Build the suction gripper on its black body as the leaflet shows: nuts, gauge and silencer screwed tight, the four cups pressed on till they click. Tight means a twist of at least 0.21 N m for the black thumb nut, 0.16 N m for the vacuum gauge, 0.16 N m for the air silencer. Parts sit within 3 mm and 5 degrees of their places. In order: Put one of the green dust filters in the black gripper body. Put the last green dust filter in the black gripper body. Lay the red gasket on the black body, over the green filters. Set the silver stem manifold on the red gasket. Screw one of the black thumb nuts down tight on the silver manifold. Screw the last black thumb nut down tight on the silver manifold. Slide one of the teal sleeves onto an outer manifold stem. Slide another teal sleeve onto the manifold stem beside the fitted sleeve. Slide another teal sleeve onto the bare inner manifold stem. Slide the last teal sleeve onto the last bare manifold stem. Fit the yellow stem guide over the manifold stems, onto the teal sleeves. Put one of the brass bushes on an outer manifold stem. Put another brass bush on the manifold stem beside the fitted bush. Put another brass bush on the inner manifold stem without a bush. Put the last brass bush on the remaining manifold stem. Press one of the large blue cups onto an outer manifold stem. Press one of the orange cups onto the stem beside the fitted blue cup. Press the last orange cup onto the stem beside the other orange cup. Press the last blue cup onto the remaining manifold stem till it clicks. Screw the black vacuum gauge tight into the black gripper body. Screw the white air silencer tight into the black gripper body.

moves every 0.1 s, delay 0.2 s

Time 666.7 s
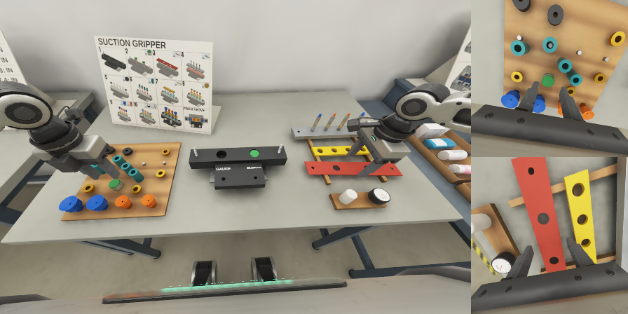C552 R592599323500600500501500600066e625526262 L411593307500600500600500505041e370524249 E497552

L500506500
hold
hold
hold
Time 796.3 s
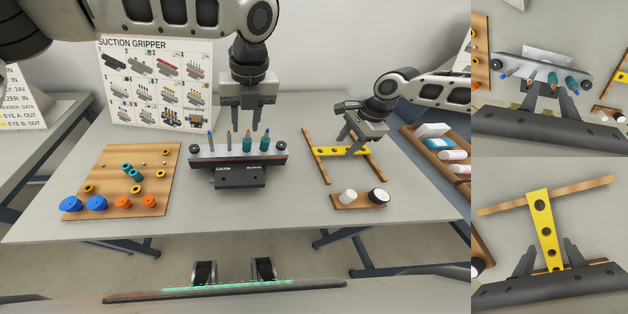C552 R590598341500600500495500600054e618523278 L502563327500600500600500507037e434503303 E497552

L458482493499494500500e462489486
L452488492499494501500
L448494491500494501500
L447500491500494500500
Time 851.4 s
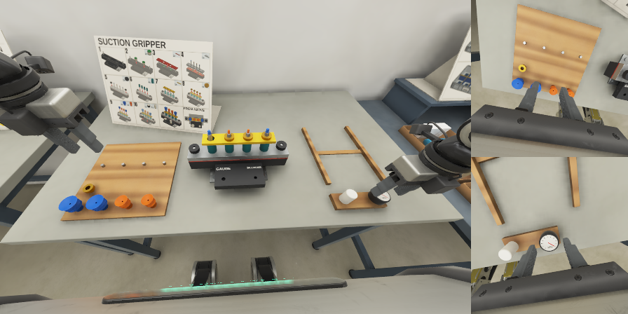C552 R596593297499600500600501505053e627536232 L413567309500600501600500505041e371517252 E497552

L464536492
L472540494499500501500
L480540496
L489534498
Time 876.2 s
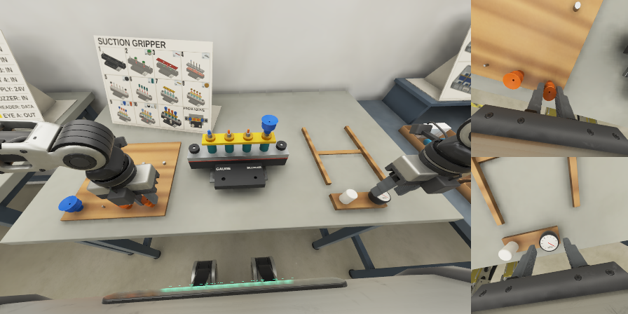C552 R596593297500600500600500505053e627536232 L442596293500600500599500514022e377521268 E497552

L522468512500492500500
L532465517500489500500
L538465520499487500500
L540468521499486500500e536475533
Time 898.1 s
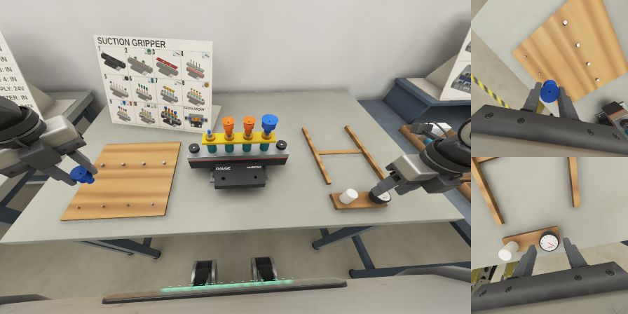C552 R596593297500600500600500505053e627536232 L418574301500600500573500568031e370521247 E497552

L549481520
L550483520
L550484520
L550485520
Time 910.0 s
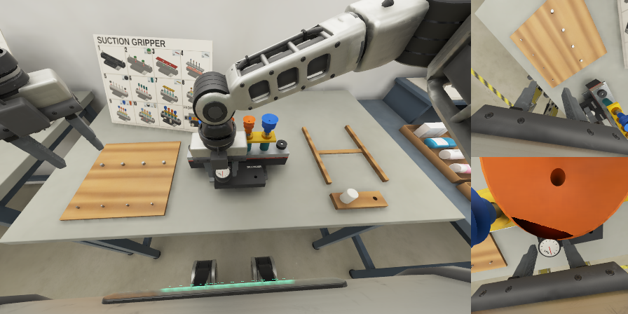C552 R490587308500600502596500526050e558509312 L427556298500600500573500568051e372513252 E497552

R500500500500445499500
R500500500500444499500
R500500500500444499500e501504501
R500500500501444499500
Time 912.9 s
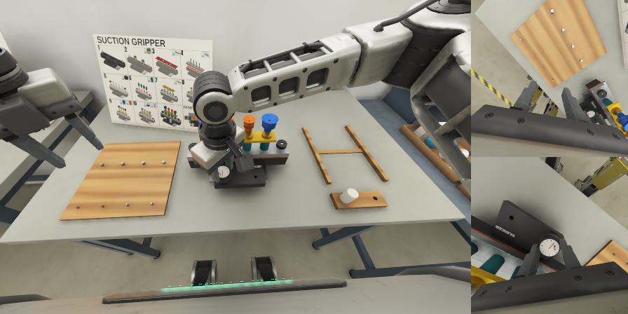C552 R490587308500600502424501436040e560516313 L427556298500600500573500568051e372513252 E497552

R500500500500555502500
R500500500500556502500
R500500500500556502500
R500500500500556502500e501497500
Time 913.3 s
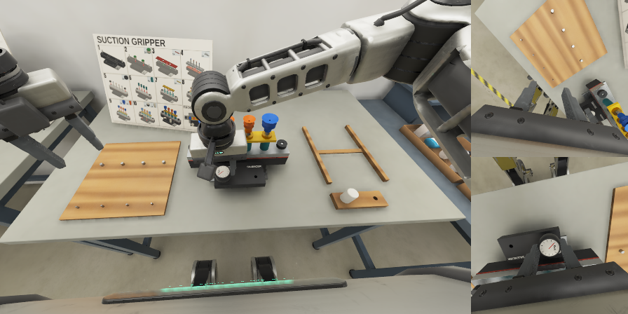C552 R490587308501600502401501511040e559514313 L427556298500600500573500568051e372513253 E497552

R500500500501556503500
R500500500501556502500e501494499
R500500500501556502500
R500500500501556502500
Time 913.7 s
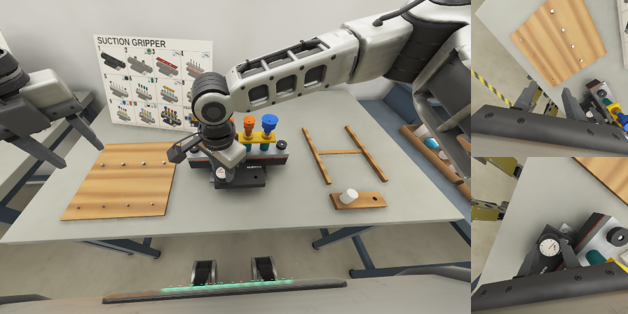C552 R490588308501600501441499581040e559514313 L427556298500600500573500568051e372514252 E497552

R500500500501555502500e500495499
R500500500501555501500
R500501500501556501500
R500501500501556501500e498494499
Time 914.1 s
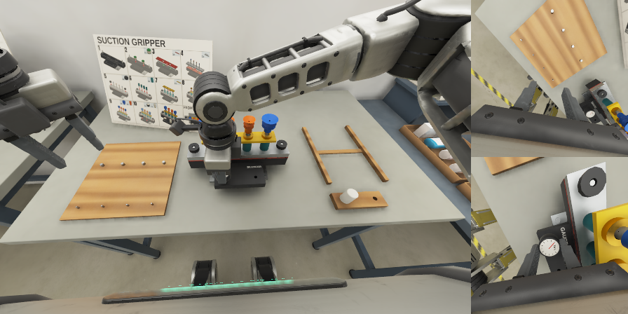C552 R490587308500600501520499598040e559512312 L427556298500600500573500568051e372513252 E497552

R500501500500556501500
R500501500500556501500e497492498
R500501500500556501500
R500501500500556502500
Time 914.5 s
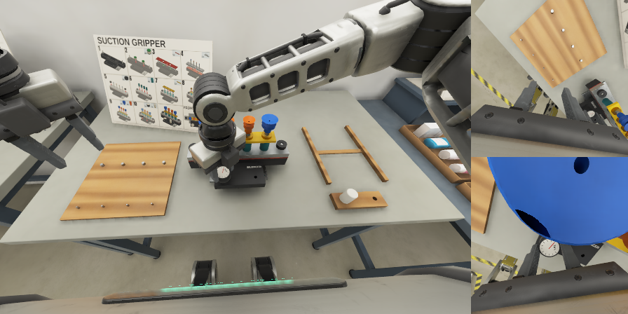C552 R490588308500600502586499551040e558509312 L427556298500600500573500568051e372514253 E497552

R500501500500556502500
R500501500500553502500e500494499
R500500500500548502500
R500500500501535502500
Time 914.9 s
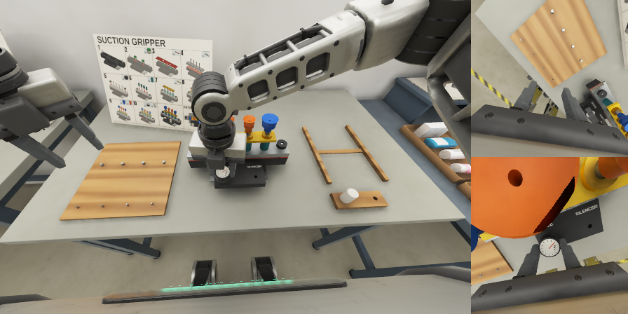C552 R490587308501600502596499471040e557507311 L427556298500600500573500568051e372513253 E497552

R500500500501517502500
hold
hold
R500500500501500501510
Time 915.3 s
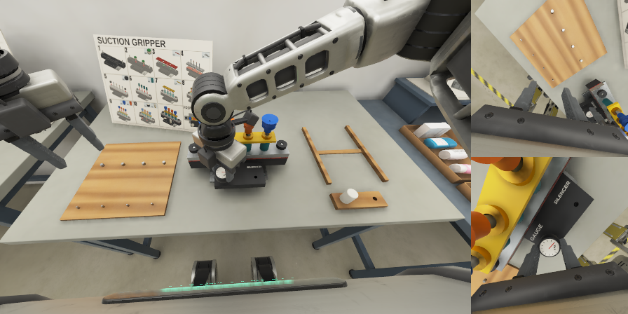C552 R490588308501600501575500434040e557506311 L427556298500600500573500568051e372513252 E497552

hold
hold
hold
R500500501500497500500
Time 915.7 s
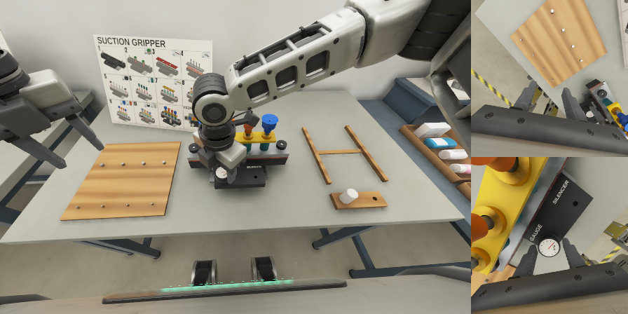C552 R490588308500600502575501434050e557506311 L427556298500600500573500568051e372513252 E497552

R500500501500482500500
R500500500500465500500e500502500
R500500499500453499500
R500500500500447499500
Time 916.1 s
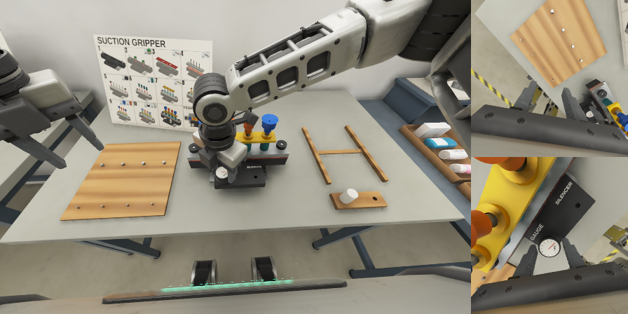C552 R490588308500600502586501449050e557507311 L427556298500600500573500568051e372514252 E497552

R500500500500444499500
R500500500500444499500e501505501
R500500500500444499500
R500500500500445499500
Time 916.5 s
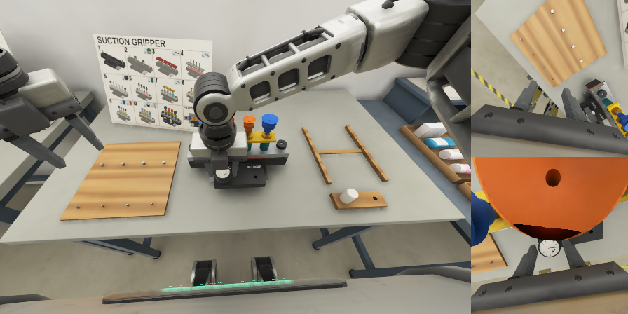C552 R490587308500600502597500526050e558510312 L427556298500600500573500568051e372513252 E497552

R500501500501445499500e500504501
R500500500501444499500
R500500500500444499500
R500500500500444498500e501505501
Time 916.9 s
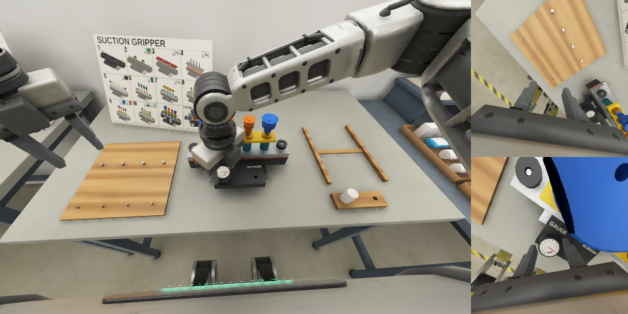C552 R490588308500600502546498589050e559512312 L427556298500600500573500568051e372513252 E497552

R500500501500444498500
R499500500500444499500e500501500
R500500500500445499500
R500500500500444499500
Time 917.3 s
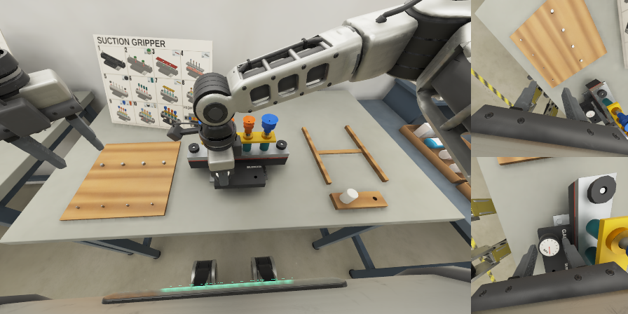C552 R490588308500600502465498594050e559514313 L427556298500600500573500568051e372514252 E497552

R500500500500444499500e502504501
R500500500500445499500
R500500500501444499500e501501500
R500501500501444499500
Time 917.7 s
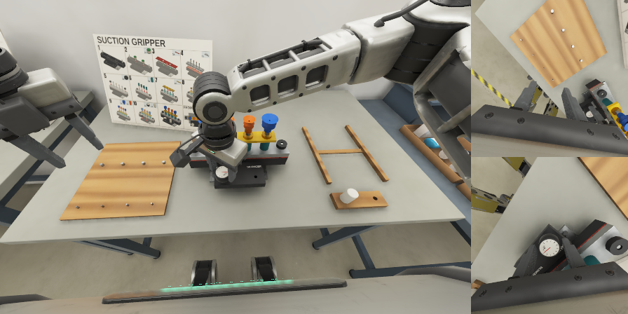C552 R490588308500600502407499537050e560515313 L427556298500600500573500568051e372513252 E497552

R500500500500444499500
R500499500500445499500e500500500
R500500500500450499500
R500500500500457499500
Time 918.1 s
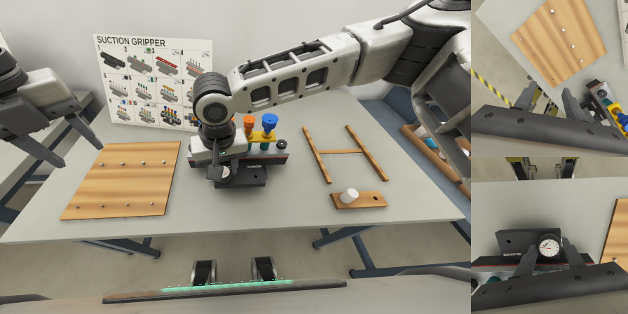C552 R490587308500600502410501456050e560516313 L427556298500600500573500568051e372513253 E497552

R500501500500474500500
R501500500500491500500
R500500500
R500500500500500500483
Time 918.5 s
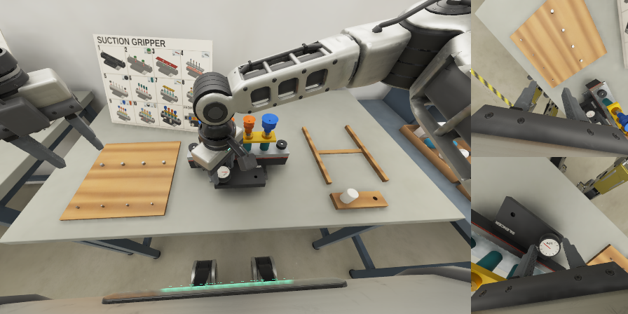C552 R490588308500600502443501418050e560517313 L427556298500600500573500568051e372513252 E497552

R500500500
hold
hold
R500500500500503500500
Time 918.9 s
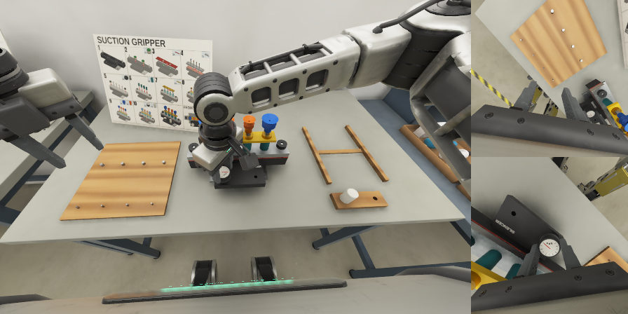C552 R490587308500600502443501418040e560517313 L427556298500600500573500568051e372513252 E497552

R500500500500518500490
R500500500500535501500e500498500
R500500500500547501500
R500500500500553501500e498495499
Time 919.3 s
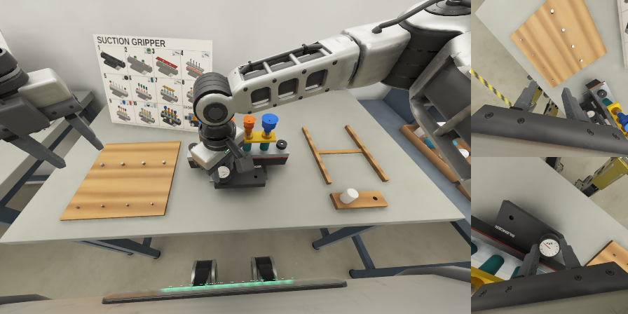C552 R490588308500600502424501435040e560517313 L427556298500600500573500568051e372513252 E497552

R500500500500555502500
R500500500500556502500
R500500500500556502500e501497500
R500500500500556503500
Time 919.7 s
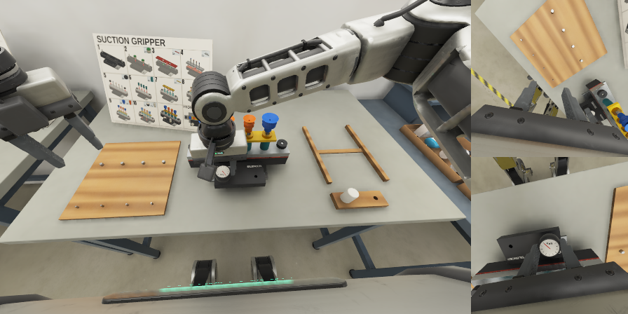C552 R490587308501600502401501511040e559515313 L427555298500600500573500568051e372513253 E497552

R500500500500556503500
R500500500500556502500e501495499
R500500500500555502500
R500500500501555502500
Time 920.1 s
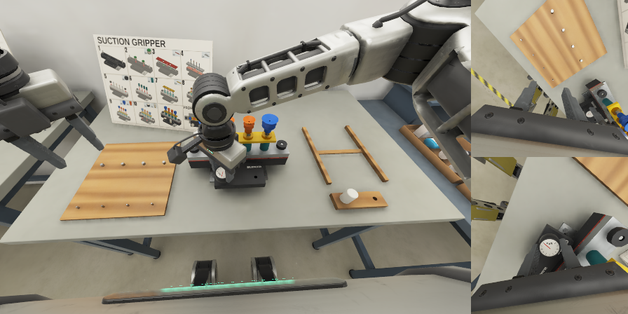C552 R490588308501600501441499581040e559514313 L427556298500600500573500568051e372513252 E497552

R500500500501556502500
R500500500501556501500e499494499
R500500500501556501500
R500500500501556501500
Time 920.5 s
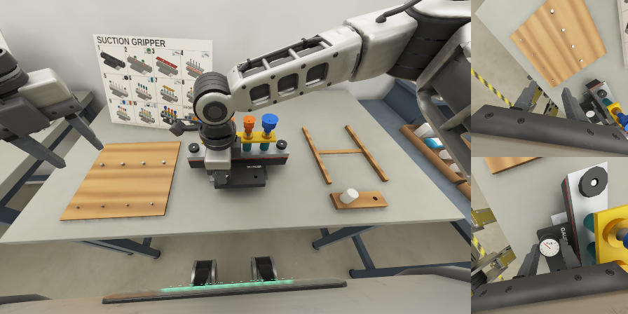C552 R490588308500600501520499598040e559512313 L427556298500600500573500568051e372513252 E497552

R500500500501556501500e498494499
R500500500501556501500
R500500500500556501500
R500500500500556501500e497492498
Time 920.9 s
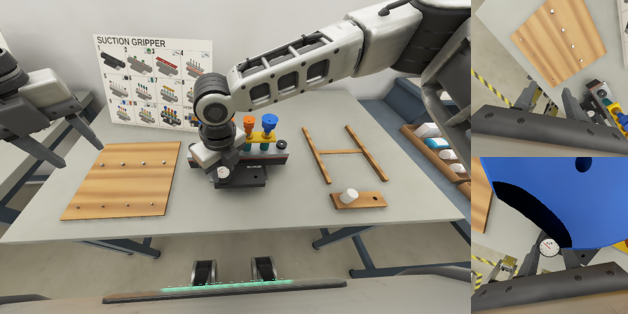C552 R490588308500600502586499551040e559511312 L427556298500600500573500568051e372513253 E497552

R500500500500556501500
R500500500500555502500
R500500500500550502500
R500500500500542502500
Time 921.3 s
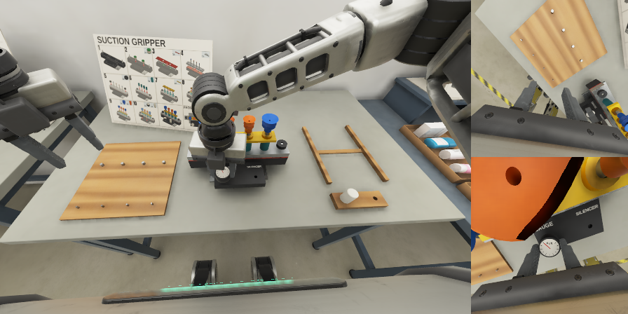C552 R490588308501600502596500471040e557508312 L427556298500600500573500568051e372513252 E497552

R500500500501525502500e501495499
R500500500501509502500
hold
hold
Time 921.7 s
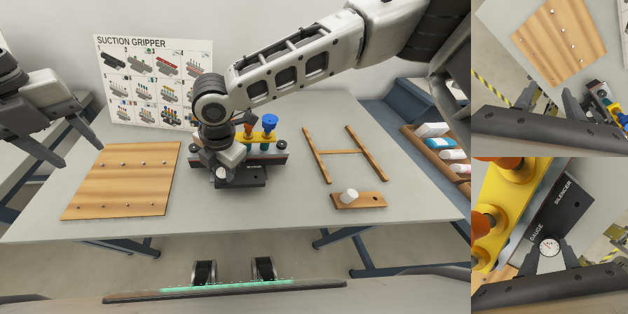C552 R490588308501600501576500436040e557507311 L427556298500600500573500568051e372513252 E497552

R500500500501500501510
hold
R500500501501497501500
R500500501500482500500
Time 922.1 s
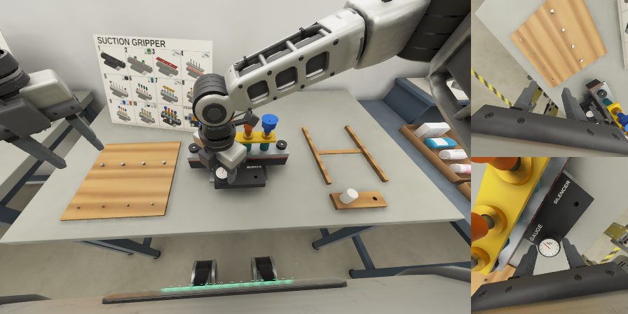C552 R490588308500600502576501435050e557507311 L427556298500600500573500568051e372513252 E497552

R500500500500465499500
R500500500500453499500e501505501
R500500500500447499500
R500500500500445499500
